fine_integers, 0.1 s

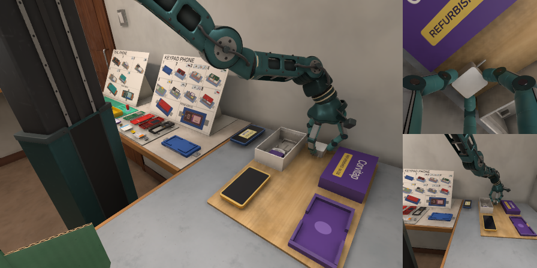R 573 248 886, 0 0 -100, -100 7 0, 42, tips 0 -29 152, 26 15 153, -25 15 152. Base. Camera 419 -413 1276, -30 82 -48, 95 30 -7
57277,24750,88558,21358,-22971,9,4220,0,-2901,15238,2612,1508,15260,-2514,1451,15221,0,0,0

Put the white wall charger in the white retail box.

57283,24760,89148,21370,-22989,6,2746,0,-2290,15041,1755,1011,14957,-1731,990,14921,0,0,1
